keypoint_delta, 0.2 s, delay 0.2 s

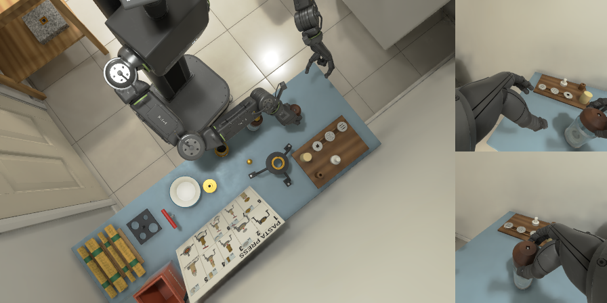R 265 1112 256, 42 84 34, 62 1 -78, 47, tips 13 9 105, 20 69 106, 5 68 106, -8 36 47, -18 35 43. L 344 1055 393, -14 72 -68, -98 0 19, 62, tips 13 -2 105, 20 -77 105, 5 -76 105, -8 -34 55, -18 -32 50. Base. Camera 1255, 0 100 9, 100 0 0

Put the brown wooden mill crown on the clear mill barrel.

R499514500510500489492500512t501523496i499488499m500490497r500500500l500500500 L500500500496500501505500499t500501500i500500500m500501500r500500500l500500500 B500500500
